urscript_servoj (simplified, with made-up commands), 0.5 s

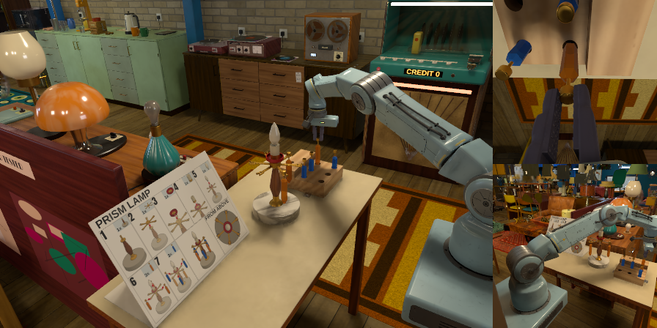R joints 24 66 -22 45 -4 85 12, 657 -364 165, -1 0 -100, 97 22 -1, 13. Torso joints 526. Camera 113 850 760, 52 -71 -47, -82 -56 -6
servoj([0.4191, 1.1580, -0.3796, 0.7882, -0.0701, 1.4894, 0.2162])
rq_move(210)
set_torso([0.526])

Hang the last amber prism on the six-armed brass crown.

servoj([0.3585, 0.9886, -0.4448, 0.8384, -0.1258, 1.6580, 0.3353])
rq_move(255)
